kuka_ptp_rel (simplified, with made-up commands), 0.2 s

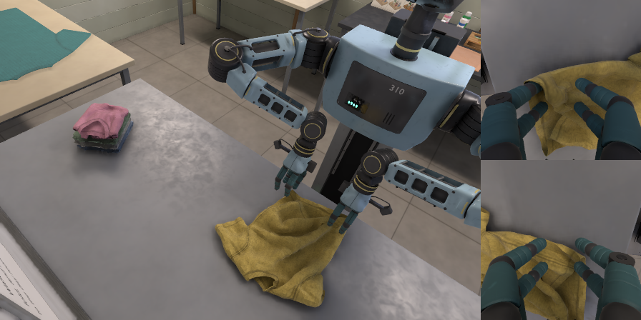R joints 90 37 -114 139 -124 79 108, 316 -91 55, 27 1 -96, -96 0 -27, 36, tips 19 -26 131, 19 26 131, -19 26 131, -19 -26 131. L joints 92 37 -116 140 -124 77 109, 316 96 55, 26 0 -96, 96 1 26, 36, tips 19 26 131, 19 -26 131, -19 -26 131, -19 26 131. Torso joints 680. Base. Camera 883 108 787, -56 -38 -74, -64 77 9

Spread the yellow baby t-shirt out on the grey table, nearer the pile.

R: PTP_REL {A1 1.07, A2 0.31, A3 2.22, A4 0.25, A5 4.46, A6 0.94, A7 -1.30}
R: GRIP(35.8)
L: PTP_REL {A1 1.21, A2 0.35, A3 2.21, A4 0.16, A5 4.70, A6 0.86, A7 -1.64}
